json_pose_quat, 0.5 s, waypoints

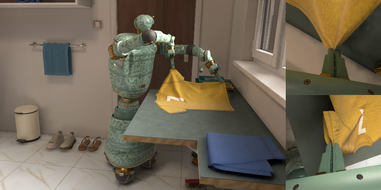R 428 11 993, 32 -19 -93, 50 -80 34, 2. L 745 137 918, 61 3 -79, -49 80 -35, 2. Base. Camera 1458 -1606 1289, -61 75 -26, 78 63 1
{"right": {"position": [0.428, 0.011, 0.993], "rotation": [0.140, 0.939, 0.286, 0.130], "gripper": 0.002}, "left": {"position": [0.745, 0.137, 0.918], "rotation": [0.312, -0.305, 0.896, -0.087], "gripper": 0.002}, "base": [0.000, 0.000, 0.000]}

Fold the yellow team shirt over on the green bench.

{"right": {"position": [0.428, -0.014, 1.029], "rotation": [0.141, 0.936, 0.294, 0.129], "gripper": 0.000}, "left": {"position": [0.733, 0.137, 0.938], "rotation": [0.312, -0.311, 0.894, -0.084], "gripper": 0.000}}
